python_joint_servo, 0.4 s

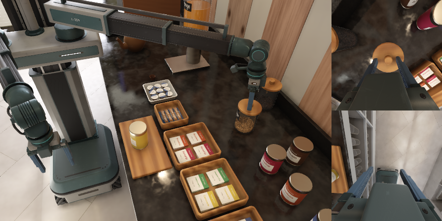R joints -20 117 178 0 -90 20, 705 66 146, 0 0 -100, 0 -100 0, 80. L joints 49 238 225 0 -84 4, 637 836 147, 6 8 -100, 79 -61 0, 54. Torso joints 796. Camera 1242 268 828, -68 22 -70, 31 95 0
right.servo_j([-0.344, 0.117, 0.178, 0.000, -1.571, 0.344])
right.gripper.move(0.080)
left.servo_j([0.847, 0.238, 0.225, -0.006, -1.470, 0.063])
left.gripper.move(0.054)
torso.move(0.796)

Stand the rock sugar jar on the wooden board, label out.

left.servo_j([0.841, 0.238, 0.226, -0.008, -1.465, 0.058])
left.gripper.move(0.014)
